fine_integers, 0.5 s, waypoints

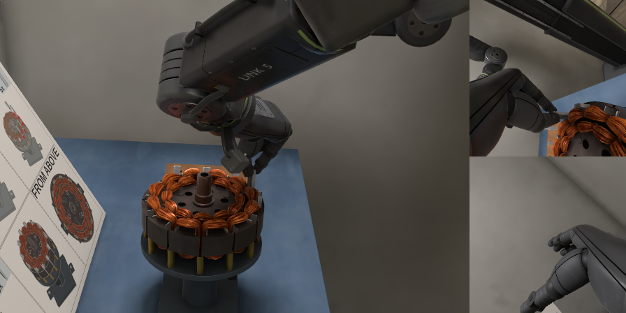R 587 -83 390, 58 81 12, 81 -59 5, 81, tips 13 -10 103, 18 89 104, 3 90 105, -11 90 102, -24 88 86. L 366 180 187, 12 -38 -92, 80 58 -14, 0, tips 13 -31 104, 14 -42 105, 5 -37 56, -9 -35 50, -18 -35 45. Base. Camera 363 899 572, 3 -89 -46, -100 -7 6
58669,-8347,38958,-15259,-8363,-17661,8060,1253,-1035,10329,1775,8899,10427,330,8962,10528,-1055,8990,10218,-2363,8785,8575,36573,18004,18666,12521,25307,-4271,0,1283,-3129,10443,1405,-4233,10523,543,-3669,5589,-880,-3501,4953,-1832,-3451,4474,0,0,0

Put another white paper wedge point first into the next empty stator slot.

58688,-8348,38948,-15264,-8361,-17654,8060,1252,-1034,10330,1776,8898,10428,330,8961,10529,-1056,8989,10218,-2363,8784,8576,36654,18080,17712,12514,25372,-4427,0,1446,-3872,10221,1416,-3876,10399,540,-3668,5657,-897,-3519,4942,-1796,-3449,4460,-18,-5,0
